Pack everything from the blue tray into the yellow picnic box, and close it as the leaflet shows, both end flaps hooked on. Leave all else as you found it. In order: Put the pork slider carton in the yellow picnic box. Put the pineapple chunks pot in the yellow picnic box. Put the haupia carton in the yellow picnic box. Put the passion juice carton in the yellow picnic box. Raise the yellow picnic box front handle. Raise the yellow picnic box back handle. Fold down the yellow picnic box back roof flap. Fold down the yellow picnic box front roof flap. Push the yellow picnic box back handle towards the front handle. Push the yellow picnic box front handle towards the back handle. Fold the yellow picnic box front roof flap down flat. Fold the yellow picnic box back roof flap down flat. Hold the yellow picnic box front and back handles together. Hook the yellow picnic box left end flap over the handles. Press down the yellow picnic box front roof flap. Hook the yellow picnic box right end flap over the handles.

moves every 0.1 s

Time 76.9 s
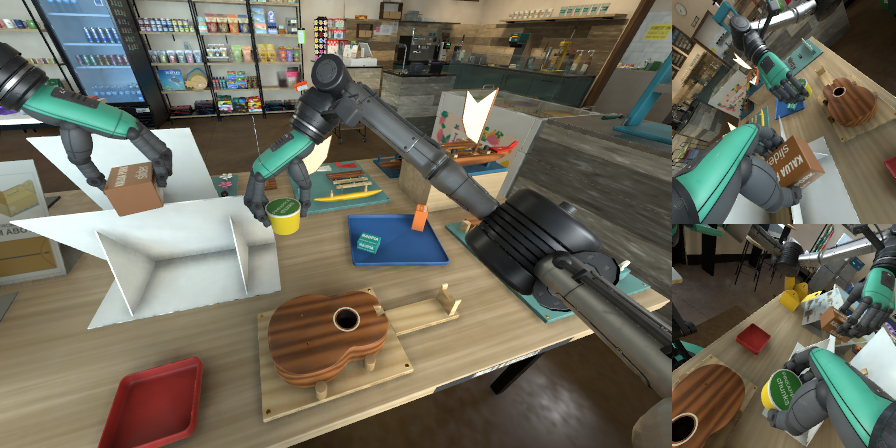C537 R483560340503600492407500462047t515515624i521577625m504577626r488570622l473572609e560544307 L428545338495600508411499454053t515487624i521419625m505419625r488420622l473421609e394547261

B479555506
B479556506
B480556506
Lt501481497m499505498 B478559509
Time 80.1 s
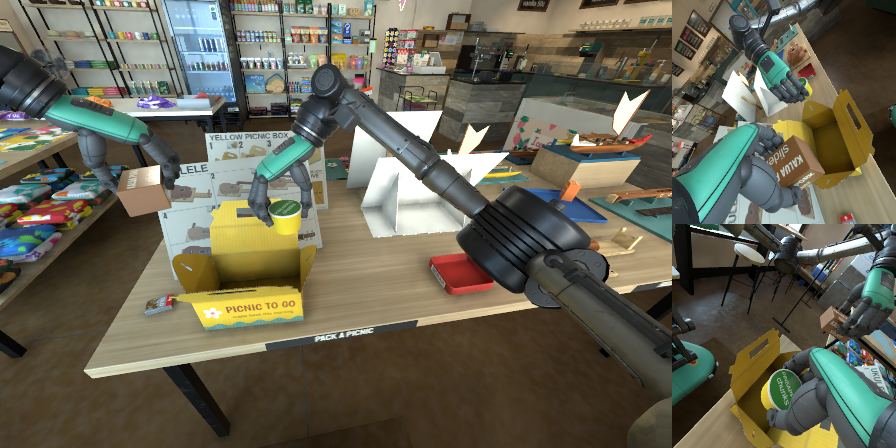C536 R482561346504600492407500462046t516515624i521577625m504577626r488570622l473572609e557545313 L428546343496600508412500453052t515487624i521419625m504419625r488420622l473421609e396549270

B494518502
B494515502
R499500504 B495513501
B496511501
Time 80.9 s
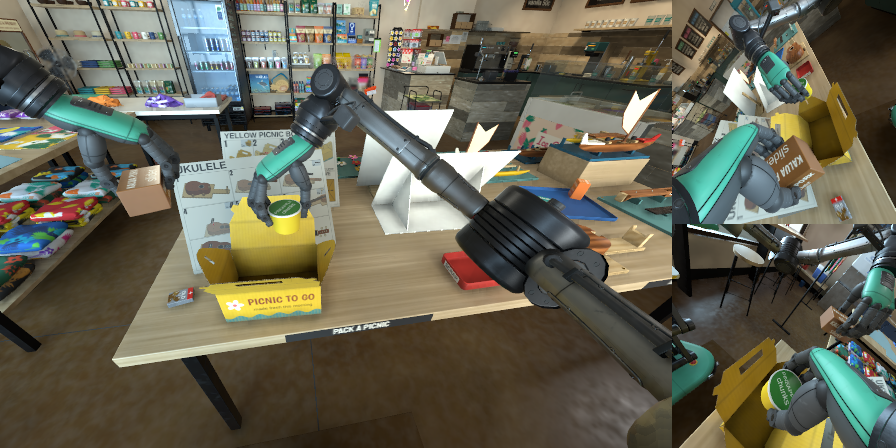C536 R482561346504600492407500463047t516515624i521578625m504577626r488570622l473572609e557545313 L427546343496600508412500453052t515487624i521419625m504419625r488420622l473421609e395549270

hold
hold
Lt499481497m500505499r500503500l499501501
R498500504 L499500503
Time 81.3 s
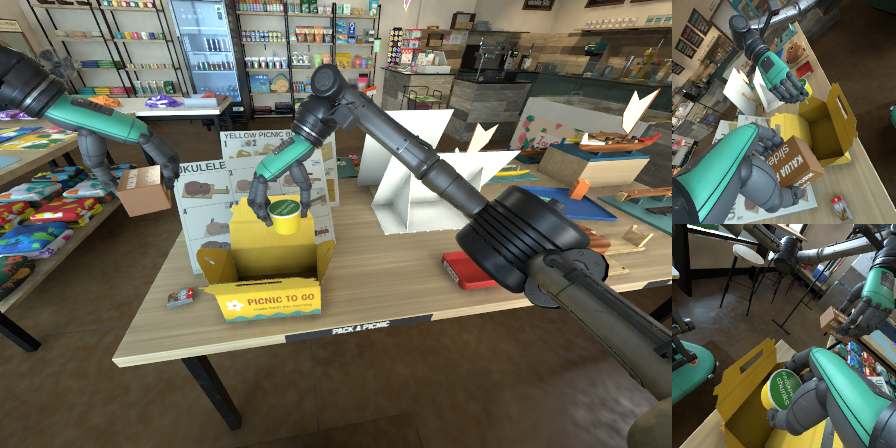C536 R482561346503600492407500463047t515516624i521578626m504577626r488570622l473572609e556545313 L427546343495600508412500453052t515487624i521419625m504419625r488420622l473420609e395549270

hold
Ll501500500
Rt500517497
hold
hold
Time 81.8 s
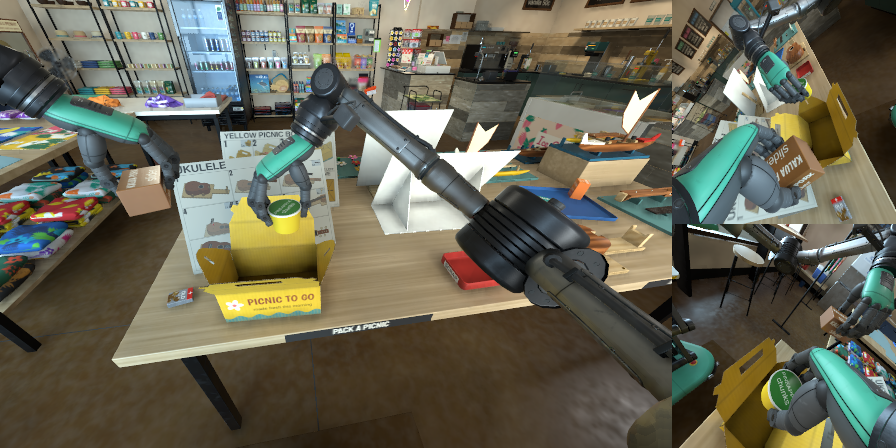C536 R482561346503600492407500463047t515516624i521578626m504577626r488570622l473572609e556545313 L427546343495600508412500453052t515487624i521419625m504419625r488419622l473420609e395549270

R498513505 L500501502
R496527507
R495541509
R493547511500499500500
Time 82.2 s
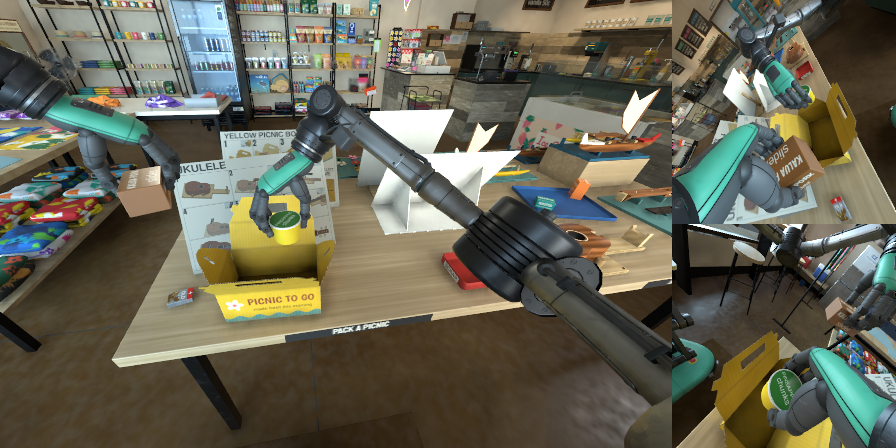C536 R481570347503600492407500463047t515516624i521578626m504577626r488570622l473572609e556549313 L428546343495600508411500453052t515487624i521419625m504419625r488419622l473420609e395549270

R493551511
R493549510
R495540508 L499500503t500481497l499500500
R497529506
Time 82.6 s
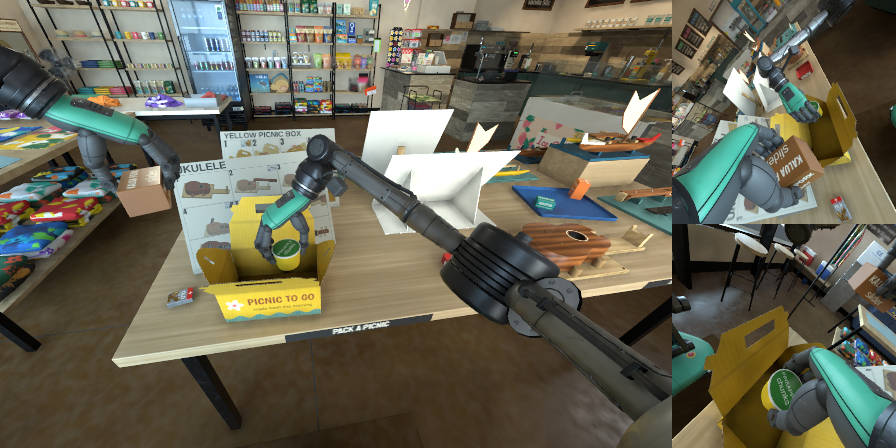C536 R480590349504600492408500462047t515516624i521578626m504577626r488570622l473572609e554556311 L428546343495600508412500453052t515486624i521419625m504419625r488419622l472420609e395549270

R498516505
hold
hold
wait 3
R498502506
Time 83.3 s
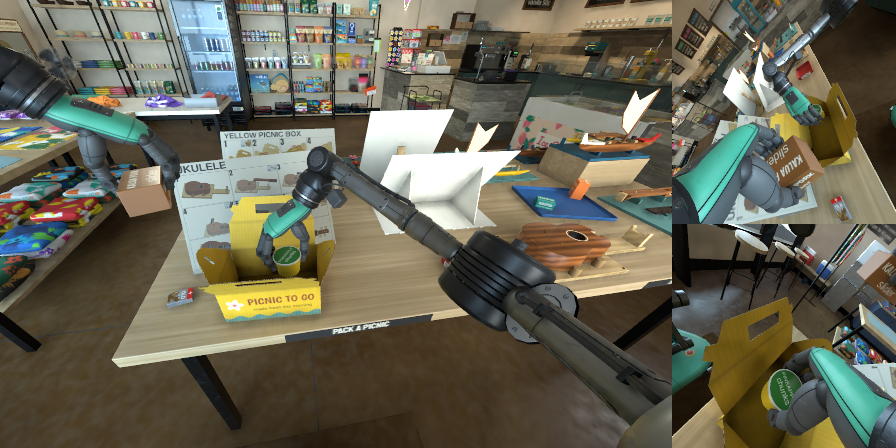C536 R479594349504600492408500462047t515516624i521578626m504577626r488570622l473572609e554558310 L428546343495600508412500453052t515486624i521419625m504419625r488419622l472419609e395549270

hold
R497502506
hold
hold
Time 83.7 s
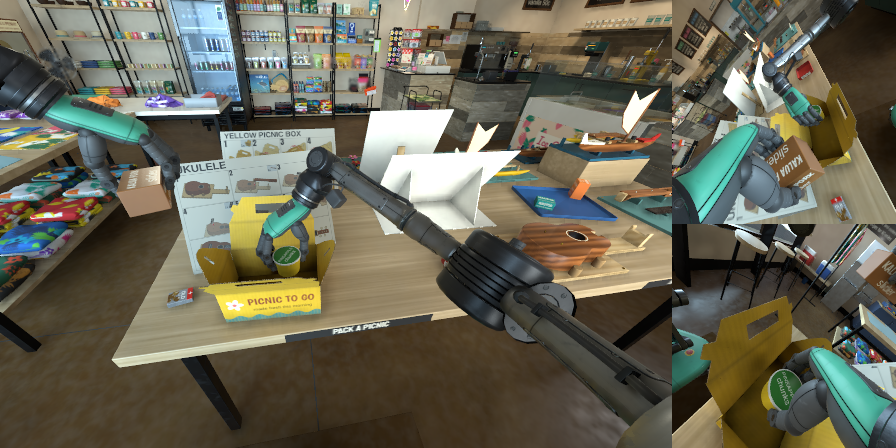C536 R479594350504600492408500462047t515516624i521578626m504577626r488570622l473572609e553558310 L428546343495600508412500453052t515486624i521419625m504419625r488419622l472419609e395549270

R500513504
R501525503500499500500e518512497
R500534504e517515496 Lt501482497l501500500
R499537505e513516495
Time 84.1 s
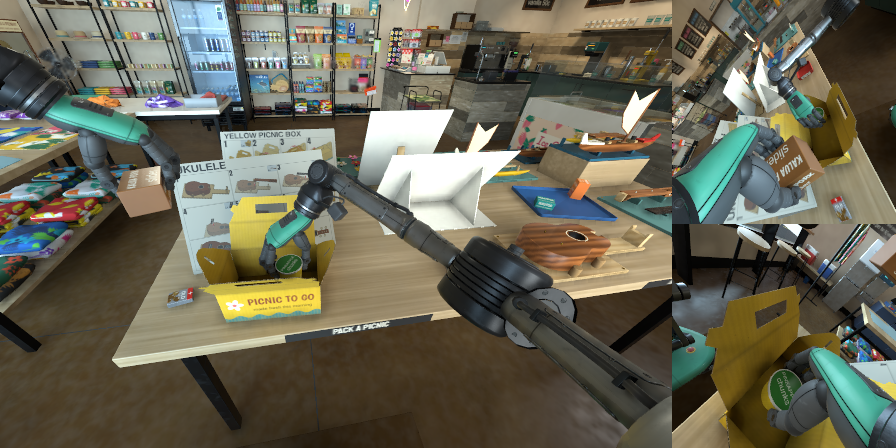C536 R480602350504600493408501461047t515516624i521578626m504577626r488570622l473572609e553561309 L428546343495600508412500453053t515487624i521419625m504419625r488419622l472419609e395549270

R498538505e512517494
R498535505e511515494 L499500503500500500500
R498532505e511514495
R498528506e512512496
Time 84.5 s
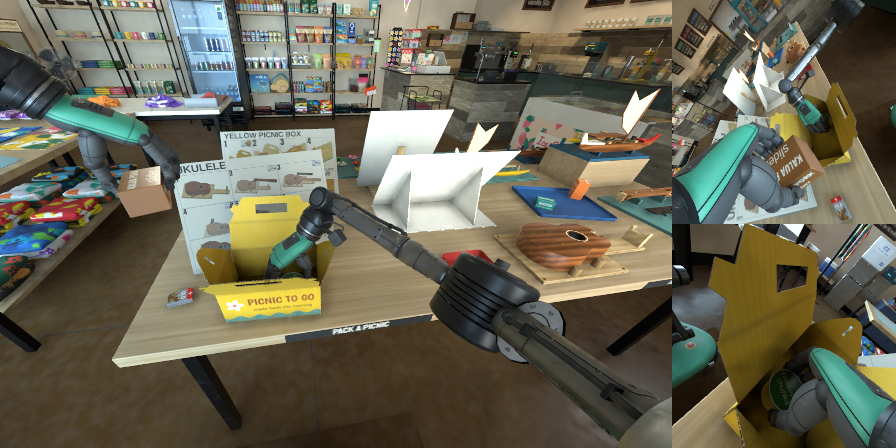C536 R480616349504600492408500461047t515516624i521578626m504577626r488570622l473572609e551565307 L427546343495600508412499453052t516486624i521419625m504419625r488419622l473419609e395549270

R498524506
R498519507
R498512506
R498506506
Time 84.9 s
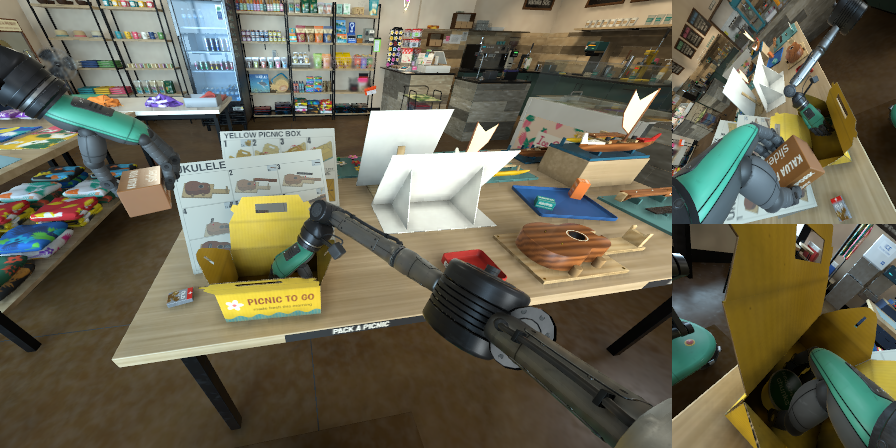C536 R480623349504600492408500461047t515516624i521578626m504577626r488570622l473572609e549567306 L428546343495600508412499453052t516486624i521419625m504419625r488419622l473419609e395549270

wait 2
Rt501512498i500492499m500494498
Rt500504500i500497500m500498500
Rt500499500i500501500m500501500r500501500l500501500
Rt500499500i500502500m500502500r500502500l500502500
Rt500499500i500502500m500502500r500503500l500503500
Rt500498500i500502500m500502500r500503500l500503500
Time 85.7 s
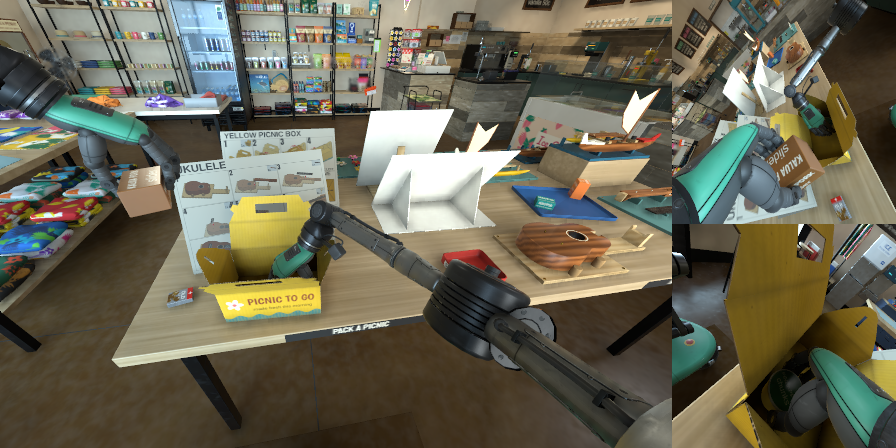C536 R480623349504600493408500461051t515513624i521580626m504579626r488572622l473574609e549567306 L428546343495600508412499453052t516486624i521419625m504419625r488419622l473419609e395549270

Rt500495500i500505500m500506500r500507500l500507500
Rt500491500i500509500m500510500r500515500l500514500
Rt500493500r500514500
Rl501506500
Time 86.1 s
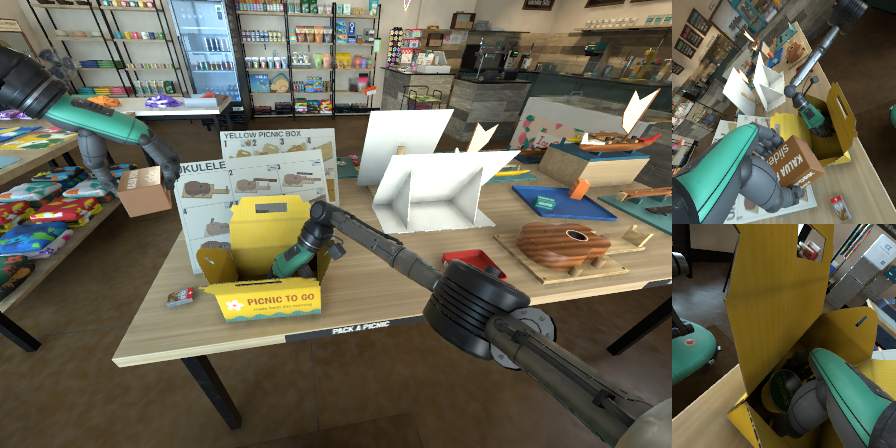C536 R480623349504600493408500461067t515506625i521588626m504588626r488586622l472588609e549567306 L428546343495600508412499453052t516486624i521419625m504419625r488419622l473419609e395549270

Rt500499500
Rl500502499
hold
hold
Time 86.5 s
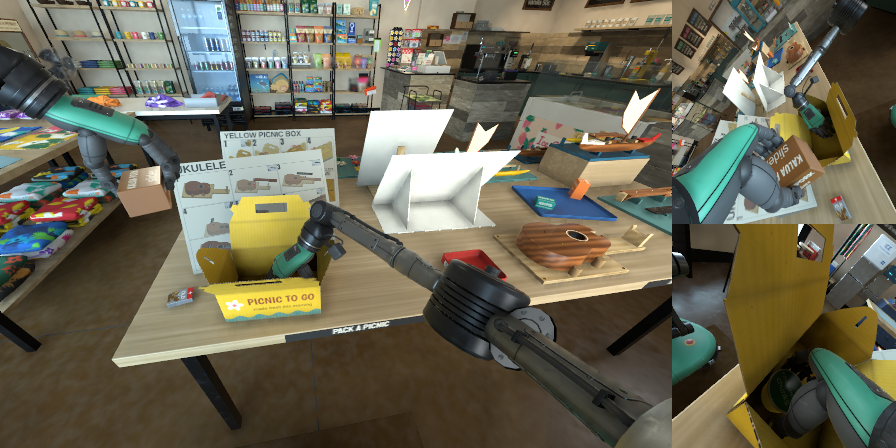C536 R480623349504600493408500461069t515504625i521589626m504589626r488589622l473588609e549567306 L428546343495600508412499453052t516486624i521419625m504419625r488419622l473419609e395549270

R498490506 L505506505500502500500
R498475506 L510513507500503500500
R499460506 L516521510500505500500
R501453505499502500500 L518524511500506500500
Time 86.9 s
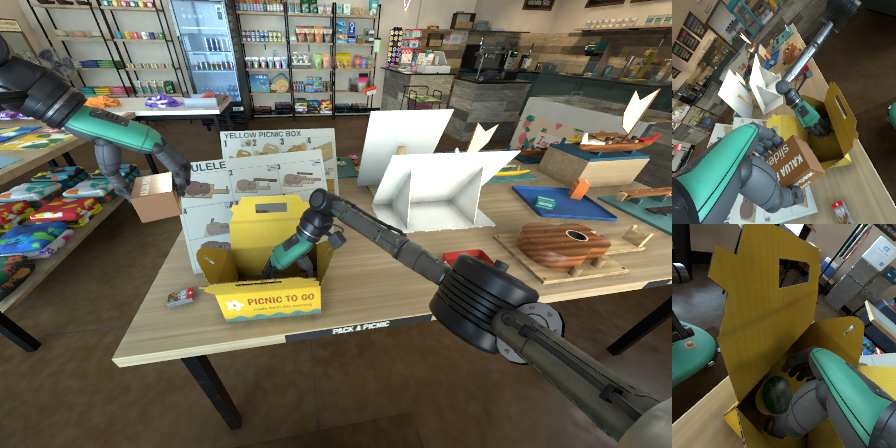C536 R480613350504600493408500461069t515504625i521589626m504589626r488589622l474587610e552565307 L431551344495600508410499457053t516486624i521419625m504419625r488420622l473419609e397551271

R506448505498504500500 L520527512500507499500
R513450505497507500500e536488505 L521528512500507499500
R521454506495511500500 L522528512500507500500
R528460506494515500500 L522528512500506500500
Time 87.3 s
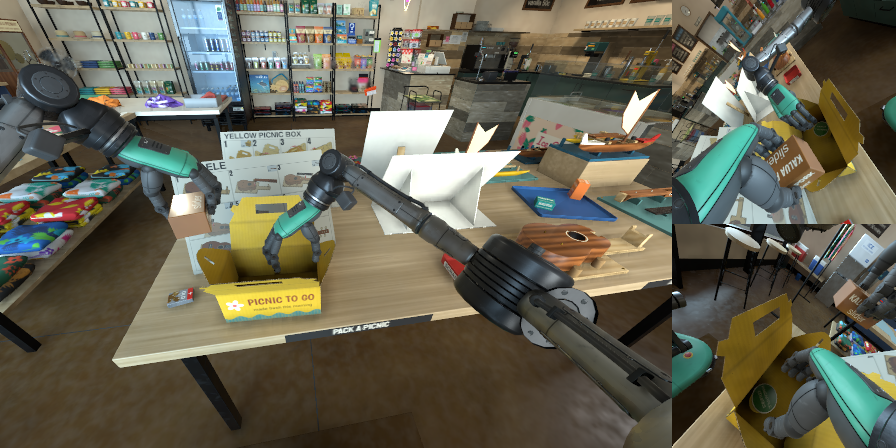C536 R485592350503599489404499470069t515504625i521589626m504589626r488589622l474587610e561559310 L440562348496600508406499467052t516486624i521419625m504419625r488420622l473419609e401556273

R532470507493517500500 L522529513500506500500
R533477507493518501500 L521528513500507499500t499482497r500504499
R533481507493518501500 L521528513500507499500
R533482507493517500500 L521528513500507500500
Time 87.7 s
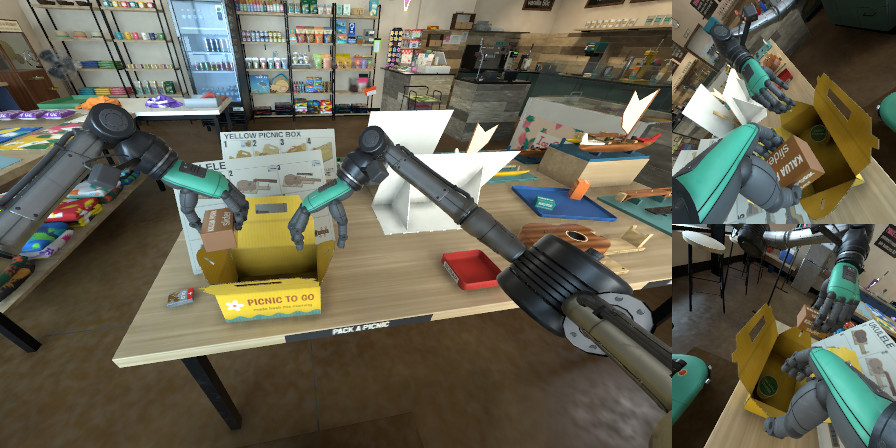C536 R499581351498598480400497496069t515504625i521589626m504589626r488589622l474587610e575559309 L449574352498600508403500476053t516486624i521419625m504419625r488420621l473419609e406560277

R533483506493517500500 L521528512500507500500
R534484506493518500500e544496486 L520529512501506500500
R534484506494518500500 L515529511501505500500
R533484506494517500500 L511529509500504499500
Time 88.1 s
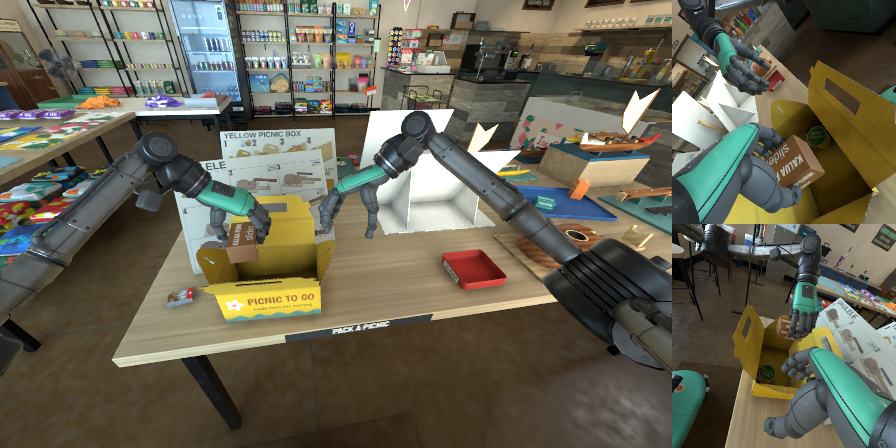C536 R511574352493596473402498518069t515504625i521589626m504589626r488589622l474587610e588557305 L457584356498600509401499484053t515487624i521419625m504419625r488420621l473419609e412564280

R529486506494515500500 L506523506
R524488506495512500500 L502517504
R513493504 L499509504
R505498504499502500500
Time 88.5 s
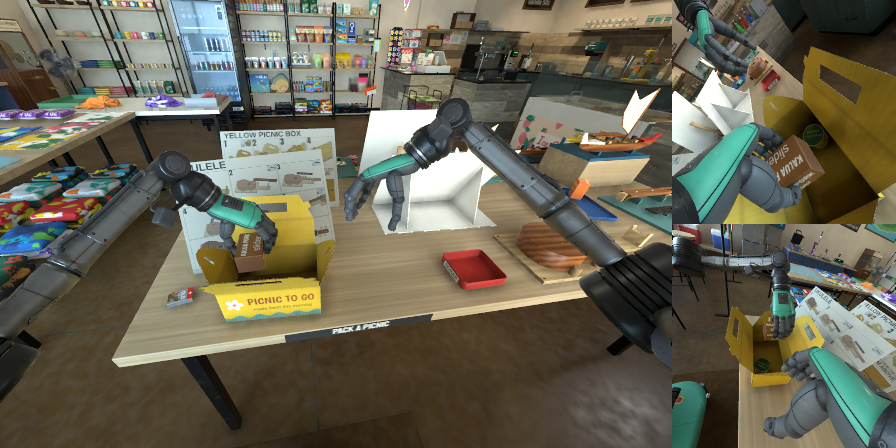C536 R523568353487594468407500538069t515504625i521589626m504589626r488589622l474587610e595556302 L459593357499600508401500486053t515487624i521419625m504419625r488420621l473419609e413566280

hold
hold
R499501503
hold
L499501504
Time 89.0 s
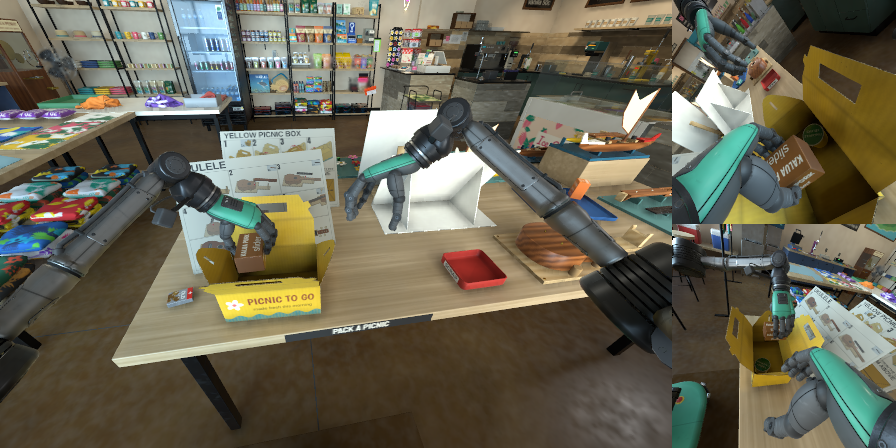C536 R523568353487594468407500538069t515504625i521589626m504589626r488589622l474587610e595556302 L459593357499600509401500486053t515487624i521419625m504419625r488420621l473419609e413566280

R499501504 L499502505
L499502506
hold
hold
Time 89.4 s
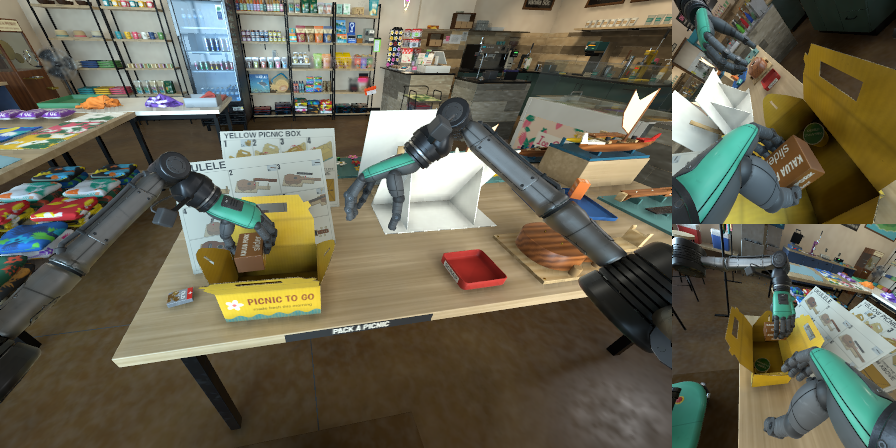C536 R523568353487594468407500538069t515504625i521589626m504589626r488589622l474587610e594556302 L459593357499600509401500486053t515487624i521419625m504419625r488420621l473419609e414566280

hold
L500513502500501500500
L500525501500502500500
L500534502
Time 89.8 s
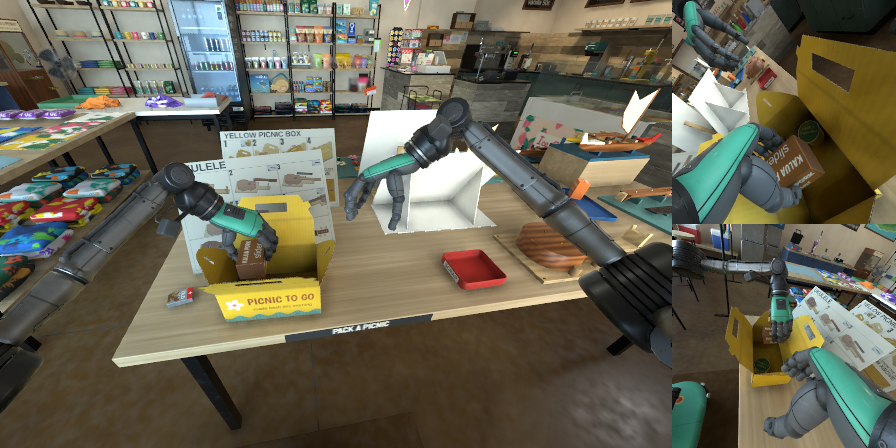C536 R523568353487594468407500538069t515504625i521589626m504589626r488589622l474587610e594556303 L459598357499600509401500488053t515487624i521419625m504419625r488420621l473419609e414568279

L500535504
L500536504e490511486
L499535504
L499531504
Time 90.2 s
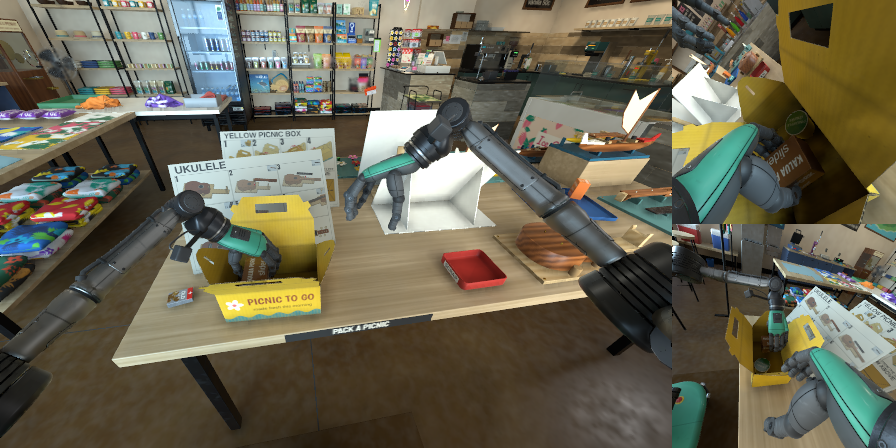C536 R523568353487594468407500538069t515504625i521589626m504589626r488589622l474587610e594556303 L459613357499600508401500488053t515487624i521419625m504419625r488420621l473419609e415572277

L499528504
L499522505
L499518504
L499511504500500501500
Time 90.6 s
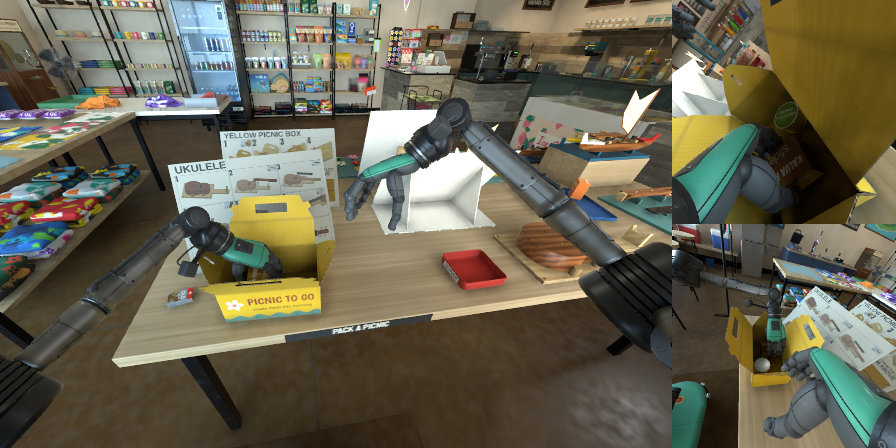C536 R523568353487594468407500538069t515504625i521589626m504589626r488589622l474587610e594556303 L459621357499600508401500488053t515487624i521419625m504419625r488420621l473419609e417575277

hold
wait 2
Lt499491499i500504500m500502500r500502500
Lt499500500i500501500m500501500r500501500
Lt500501500i500499500m500499500r500499500l500499500
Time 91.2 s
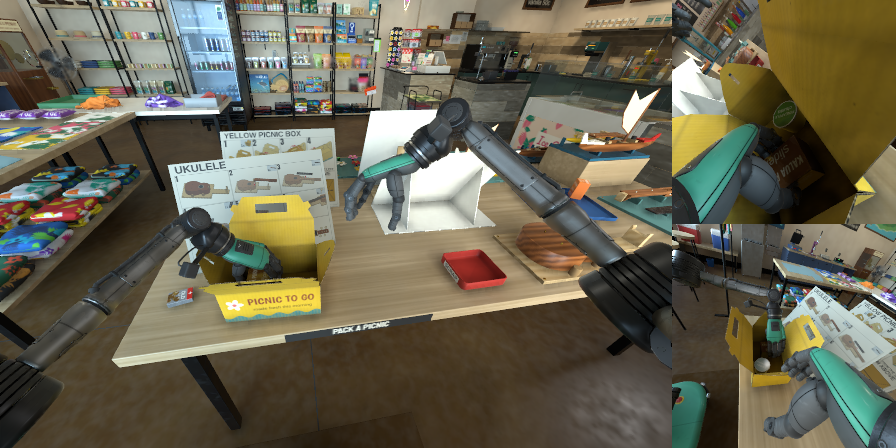C536 R523568353487594468407500538069t515504625i521589626m504589626r488589622l474587610e594556303 L459622357498600509401499488055t515489624i521418626m504419625r487420622l473419609e417575277

Lt500501500i500498500m500498500r500498500l500498500
Lt500501500i500497500m500497500r500497500l500497500
Lt500502500i500497500m500497500r500497500l500497500
Lt500506500i500495500m500495500r500494500l501496500
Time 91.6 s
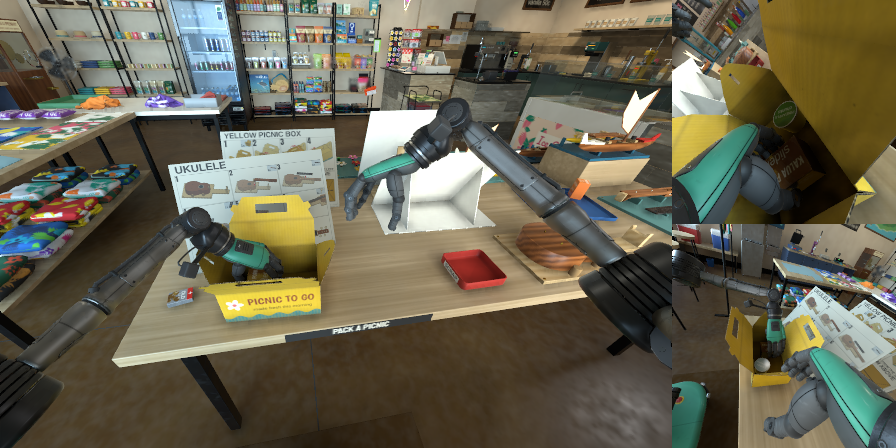C536 R523568353487594468407500538069t515504625i521589626m504589626r488589622l474587610e594556303 L459621357498600509401499488059t515490624i521415626m504416625r487417622l473416609e417575277

Lt500505500i500497500
Lt500503500
Ll500499500
Ll499499500
Ll499498500
Ll499498500
Ll500498500
hold
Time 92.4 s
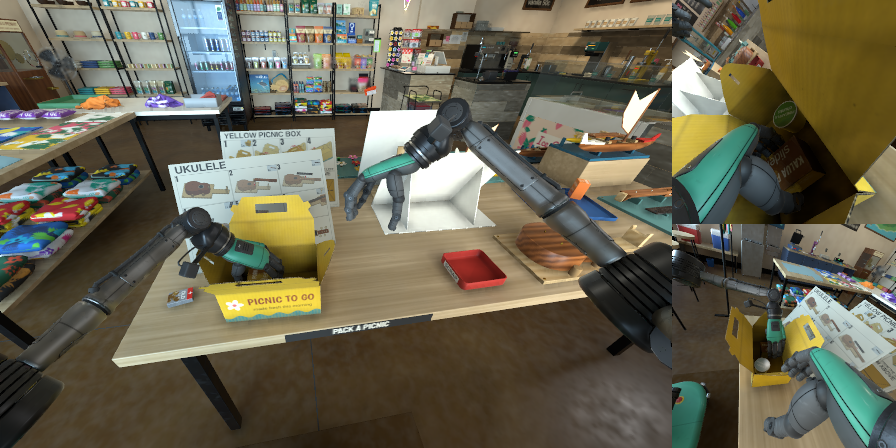C536 R523568353487594468407500538069t515504625i521589626m504589626r488589622l474587610e594556303 L459621357498600509401499488067t515495624i521413626m504412625r487412622l473410609e417575277

L499495504
L499483504
L499467504
L500456503500498499500
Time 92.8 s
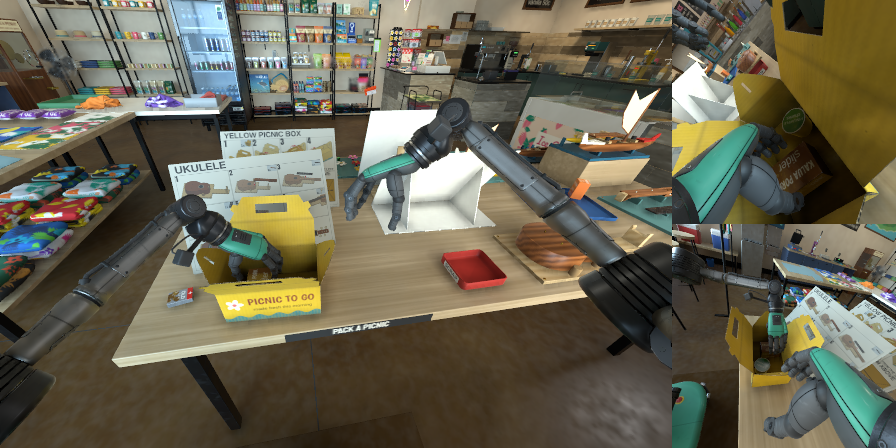C536 R523568353487594468407500538069t515504625i521589626m504589626r488589622l474587610e594556303 L459611357498600509401499488067t515495624i521413626m504412625r487412622l473410609e416573277

L499449500500495499500
L498447496500490499500
L497447494500487500500
L497448492499485500500e473485486
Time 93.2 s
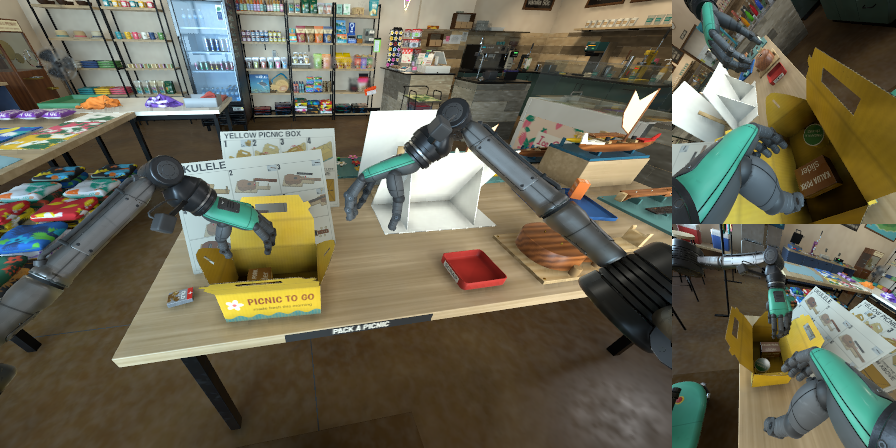C536 R523568353487594468407500538069t515504625i521589626m504589626r488589622l474587610e594556303 L458589354497600509404500474067t515495624i521413626m504412625r487412622l473410609e410568276

L497448492499484499500
L497447492499484499500
L497448492499485499500
L496447492500485499500
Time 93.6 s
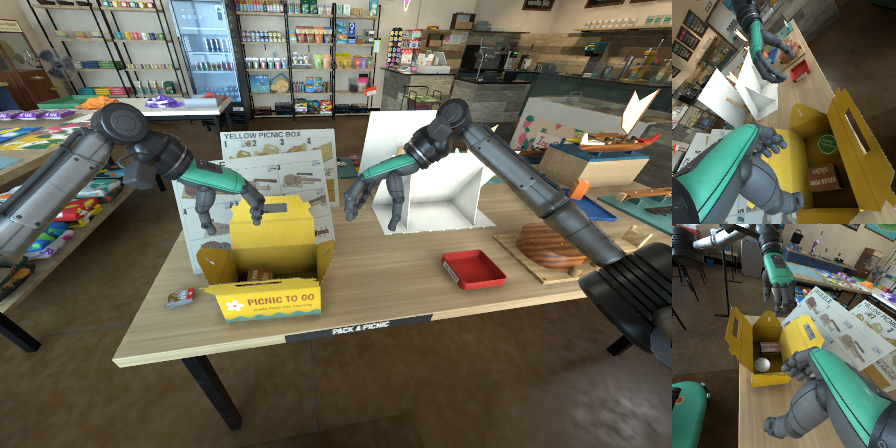C536 R523568353487594468407500538069t515504625i521589626m504589626r488589622l474587610e594556303 L457567349496600508412500452067t515495624i521413626m504412625r487412622l473410609e404561275

L497451493500485500500
L497458494500487500500
L498471497499492499500
L499487500499496499500
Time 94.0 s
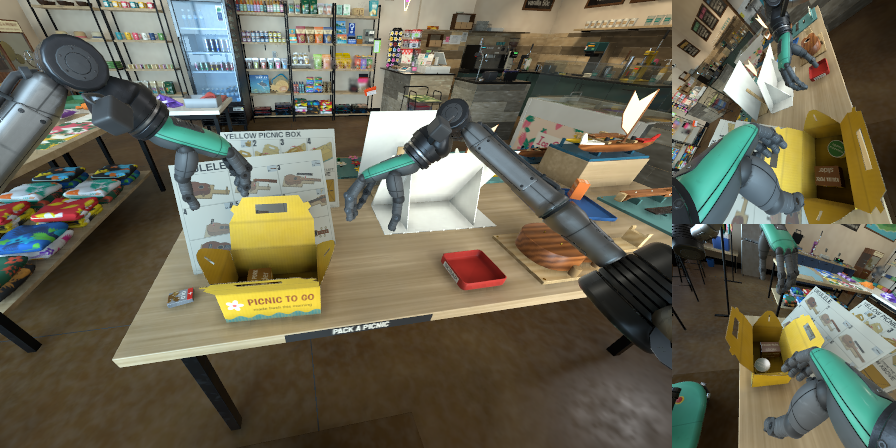C536 R523568353487594468407500538069t515504625i521589626m504589626r488589622l474587610e594556303 L456552346495600508420501440067t515495624i521413626m504412625r487412622l473410609e402555276

hold
L500501503500500500500
hold
B500499500
B502496500
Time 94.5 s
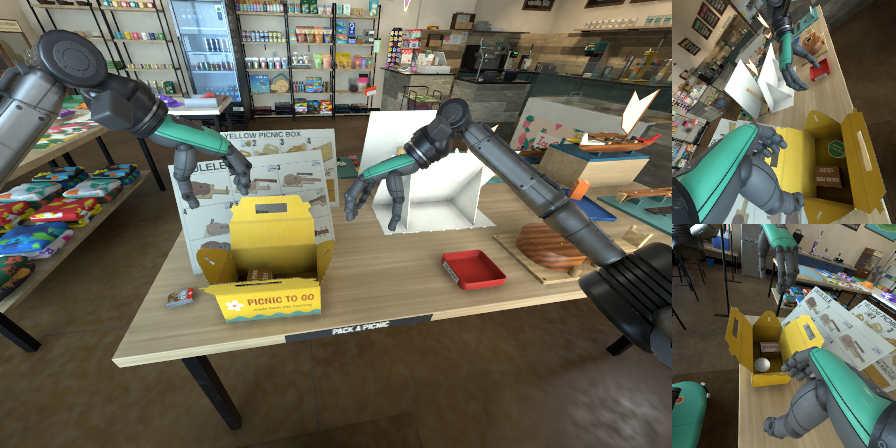C536 R523568353487594468407500538069t515504625i521589626m504589626r488589622l474587610e594556303 L456551346495600507421501439067t515495624i521413626m504412625r487412622l473410609e403554276

B504491499
B505486498
B507481498
B509477497
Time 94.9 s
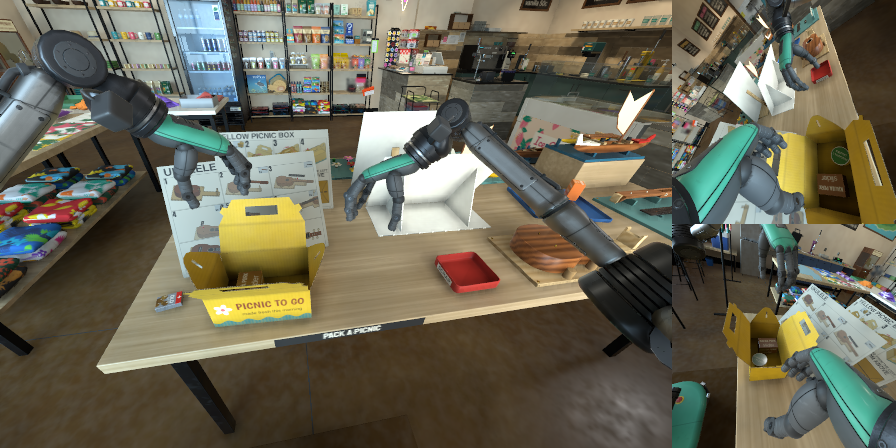C536 R523568353487594468407500538069t515504625i521589626m504589626r488589622l474587610e593556302 L456551346495600507421501439067t515495624i521413626m504412625r487412622l473410609e402554276

B511472497
B512468496
B514463496
B516459495
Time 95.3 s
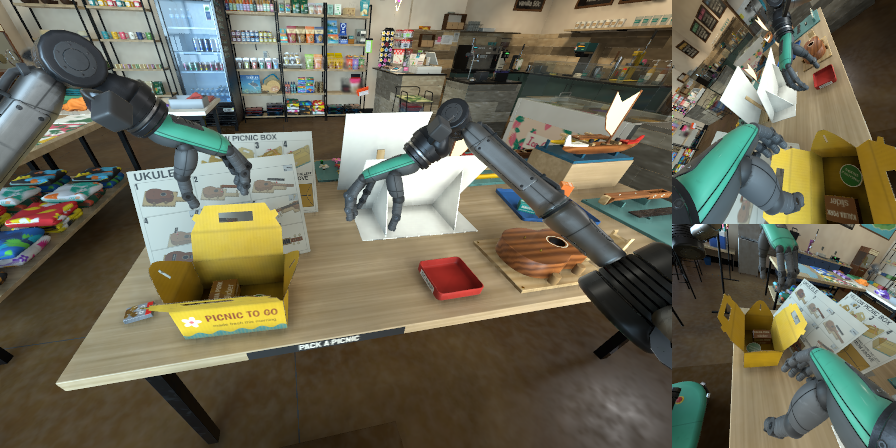C536 R523568353487594468407500538069t515504625i521589626m504589626r488589622l474587610e593556302 L456551346495600507421501439067t515495624i521413626m504412625r487412622l473410609e401554275

B518454495
B519451494
B520447494
B522444493
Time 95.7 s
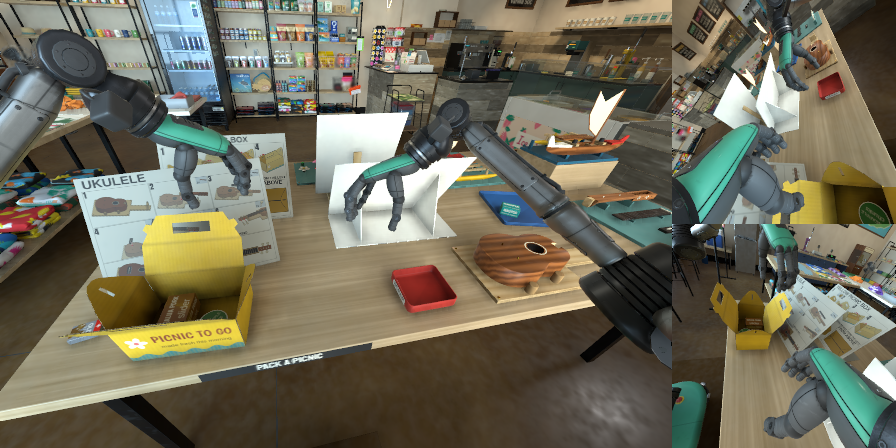C536 R523568353487594468407500538069t515504625i521589626m504589626r488589622l474587610e592556299 L456552345495600507421500439067t515495624i521413626m504412625r487412622l473410609e400554273

B526441492
B528439492
B527436493
B524434493
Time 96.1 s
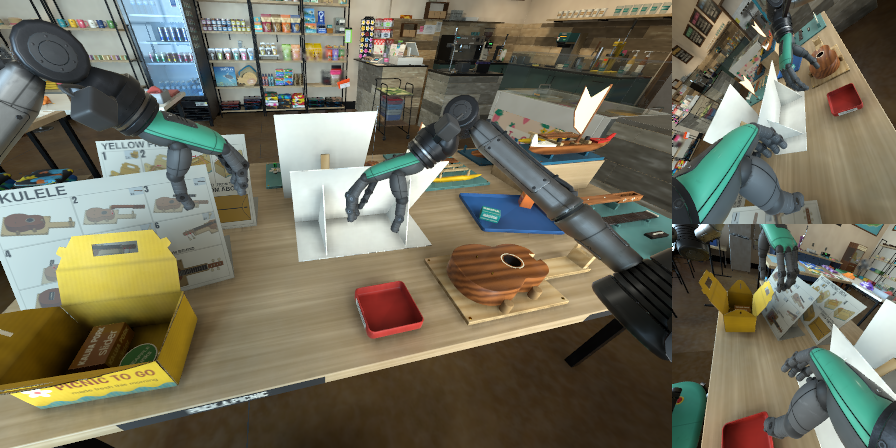C537 R523568347487594467407500538069t515504625i521589626m504589626r488589622l474587610e594555291 L456551340495600507421500439067t515495624i521413626m504412625r487412622l473410609e397553264

B523431492
B524429491
B526429492
R490497493 B526429493
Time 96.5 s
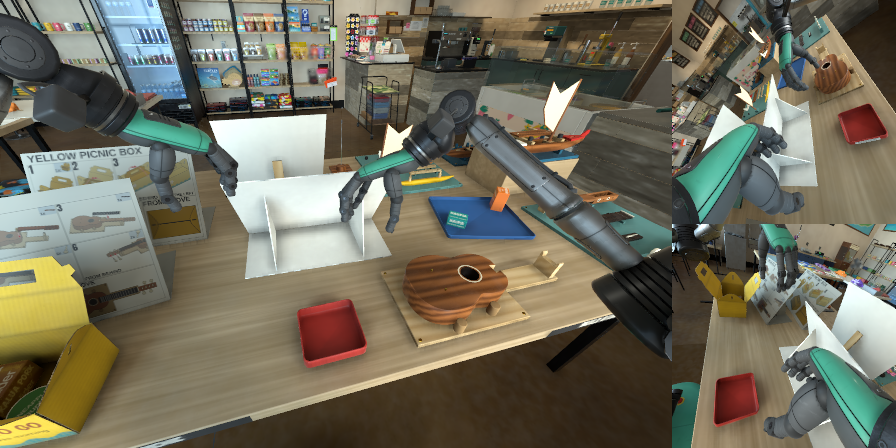C538 R519567345486594468407500538069t515504625i521589626m504589626r488589622l474587610e593555292 L452550337495600507421500439067t515495624i521413626m504412625r487412622l473410609e394554262

B527427492
B528425491
B528426491
B527427491
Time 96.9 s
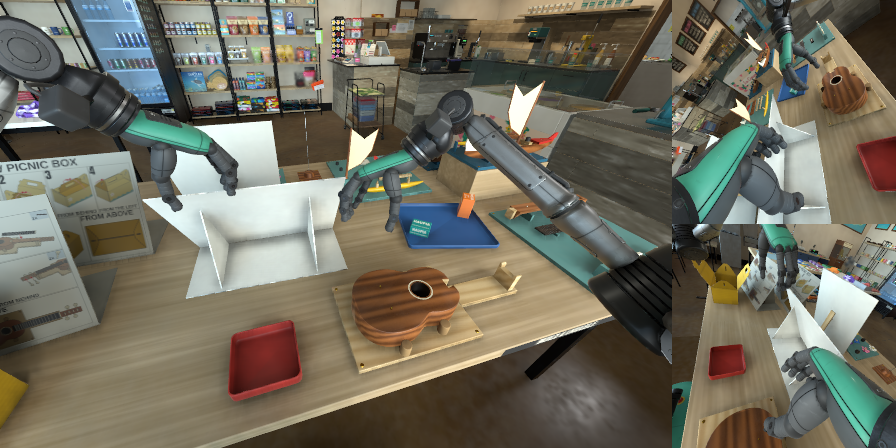C537 R519566348486594468407499538069t515504625i521589626m504589626r488589622l474587610e587555296 L452549340495600508421500439067t515495624i521413626m504412625r487412622l473410609e389554266

B527428491
B528429492
B528431492
B527432492
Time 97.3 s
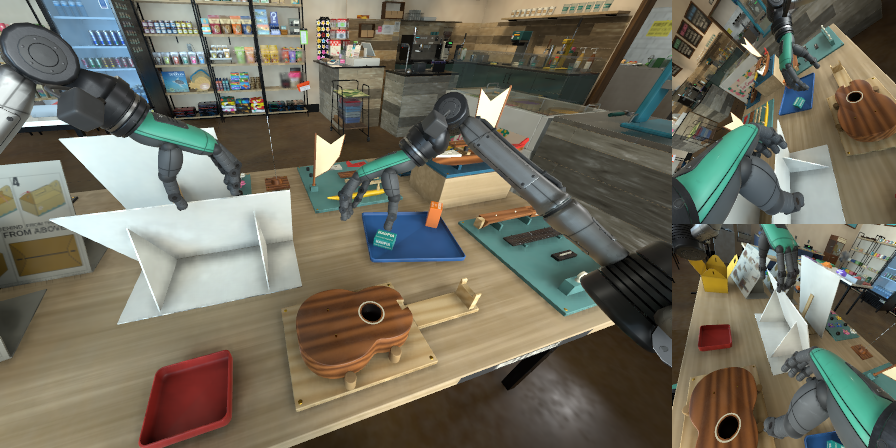C537 R521567348487594467407501538069t515504625i521589626m504589626r488589622l474587610e592553293 L454552341496600506421500439067t515495624i521413626m504412625r487412622l473410609e397553263

B526436494
B523436493
B522438492
B522440493
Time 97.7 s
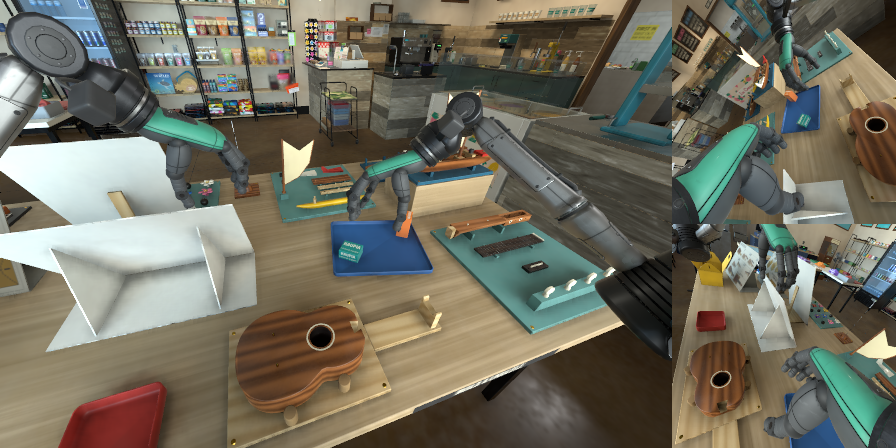C537 R524566348486594468407499538069t515504625i521589626m504589626r488589622l474587610e594554294 L457549341495600507421500439067t515495624i521413626m504412625r487412622l473410609e397552268

B522444494
B521449494
B519453494
B516456495
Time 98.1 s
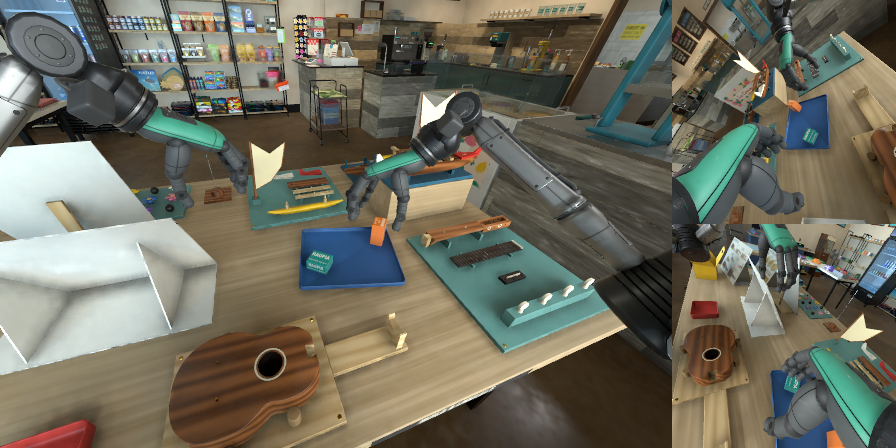C537 R524567348487594468407500538069t515504625i521589626m504589626r488589622l474587610e596554293 L457550340495600507421500439067t515495624i521413626m504412625r487412622l473410609e400552267

B515459495
B514464496
B512468496
B510473497
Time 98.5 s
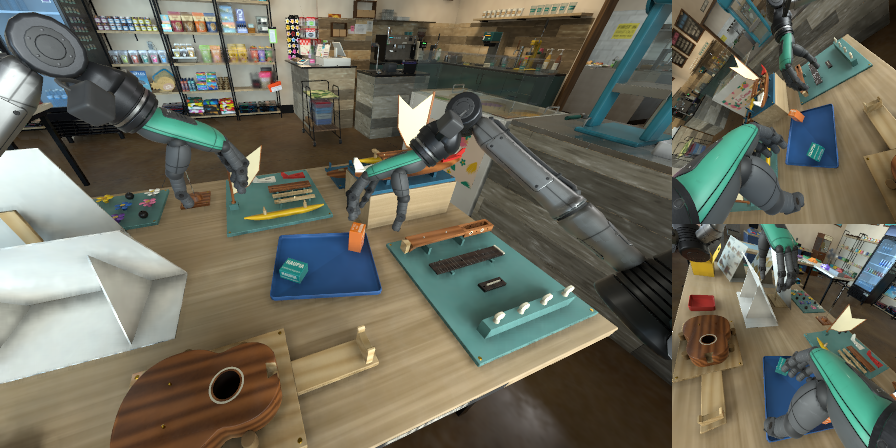C537 R524567348487594468407500538069t515504625i521589626m504589626r488589622l474587610e598554294 L457550340495600507421500439067t515495624i521413626m504412625r487412622l473410609e401552268

B509478497
B507483498
B505487499
B503492499
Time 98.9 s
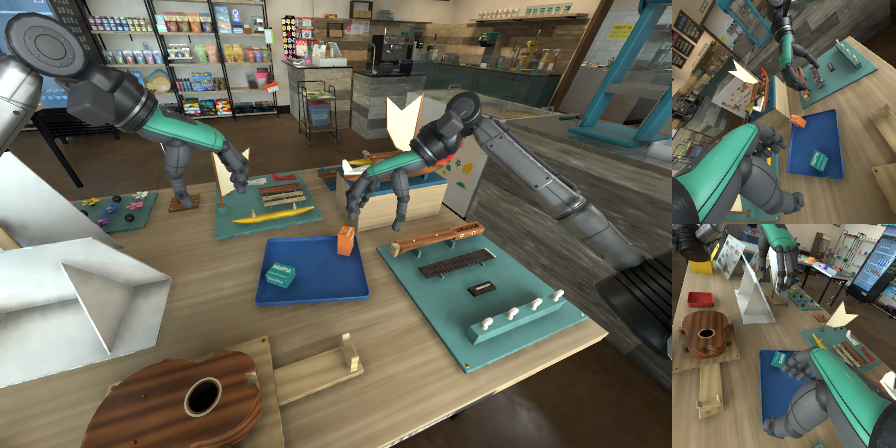C537 R524567348487594468407500538069t515504625i521589626m504589626r488589622l474587610e598554294 L457550340495600507421500439067t515495624i521413626m504412625r487412622l473410609e401552269

hold
hold
hold
hold
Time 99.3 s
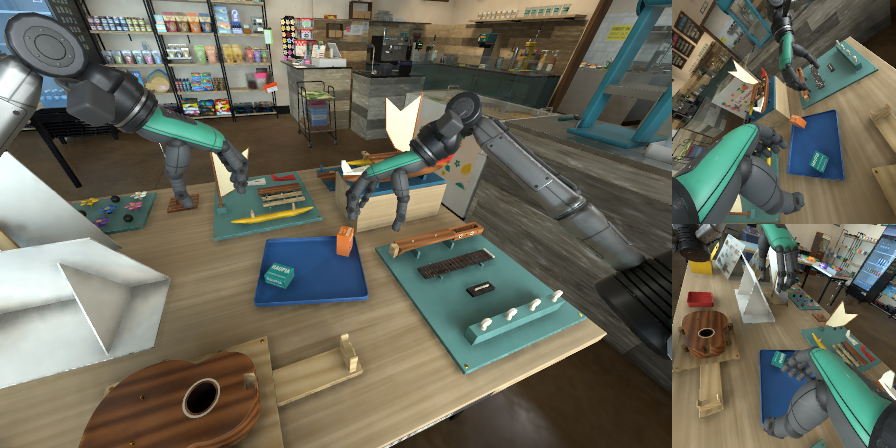C537 R524566348487594468407500538069t515504625i521589626m504589626r488589622l474587610e599554295 L457550341495600507421501439067t515495624i521413626m504412625r487412622l473410609e402552269

hold
L501502501
L504515505502496502500
L508530510503491504500
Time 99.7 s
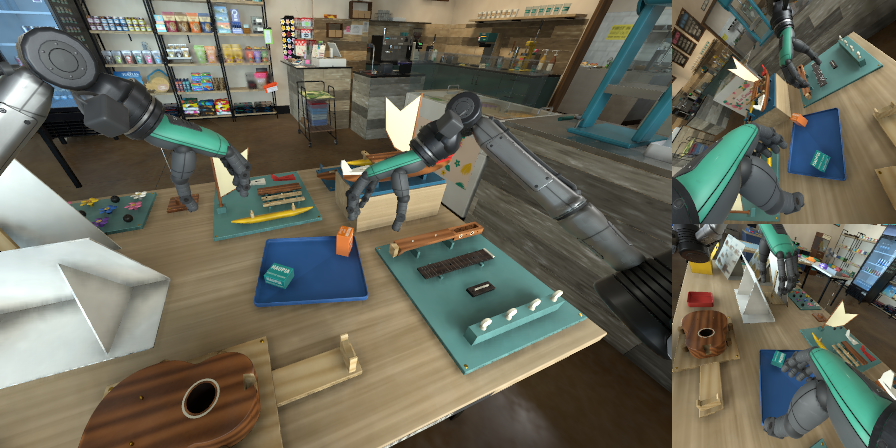C537 R524566348487594468407500538069t515504625i521589626m504589626r488589622l474587610e599554295 L457552341494600508422500437067t515495624i521413626m504412625r487412622l473410609e402553268

L512542514504488506500
L514548517505487507500
L514551518506486508500
L514552518506486508500
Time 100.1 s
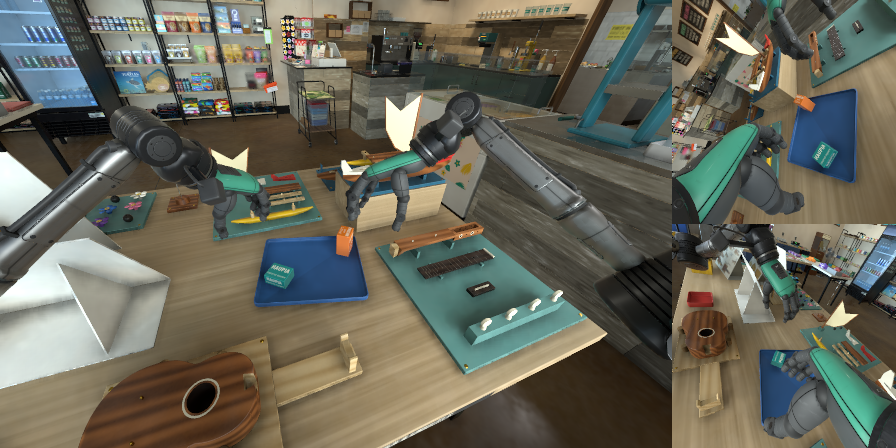C537 R524567348487594468407500538069t515504625i521589626m504589626r488589622l474587610e599554295 L463574349481597512437497422067t515495624i521413626m504412625r487412622l473410609e404560268

L515552518506486508500
L515552518506485508500
L515552518506485507500
L514551518506486507500
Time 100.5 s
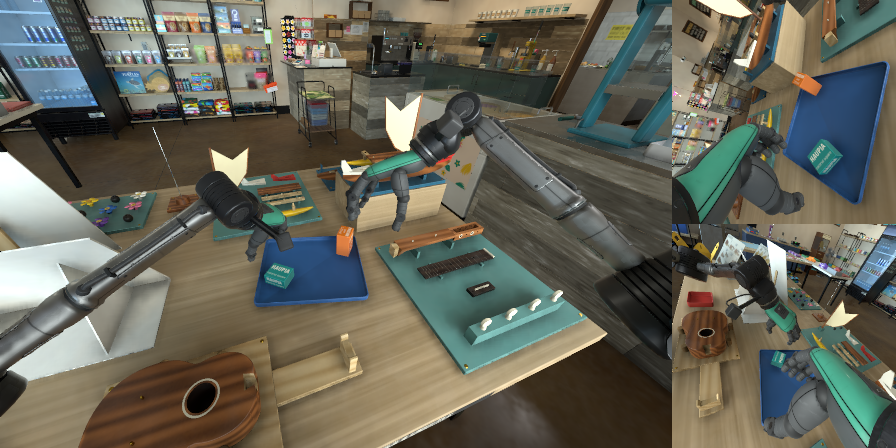C537 R524566348487594468407500538069t515504625i521589626m504589626r488589622l474587610e599554295 L467593356470594514453498412067t515495624i521413626m504412625r487412622l473410609e412568270

L513546516505488507500
L511538513504490506500
L506522508503494503500e513505504
hold
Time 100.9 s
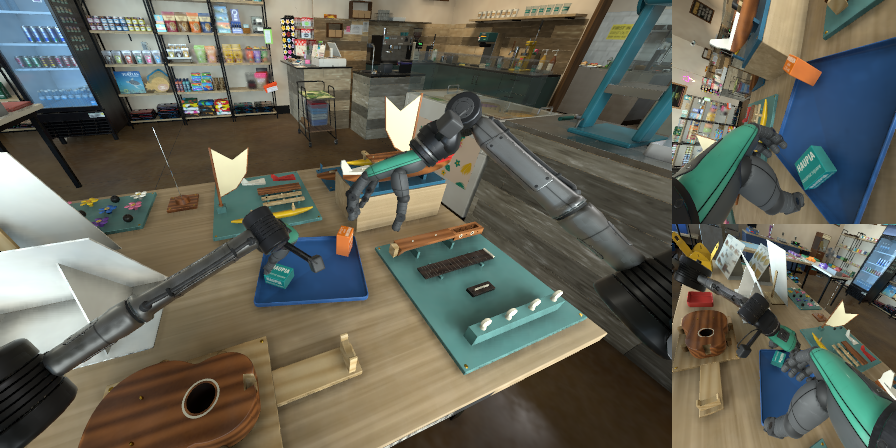C537 R524567348487594468407500538069t515504625i521589626m504589626r488589622l474587610e598554294 L471608362460591513466499406067t515495624i521413626m504412625r487412622l473410609e421573273

hold
hold
hold
L501500500
L501500499
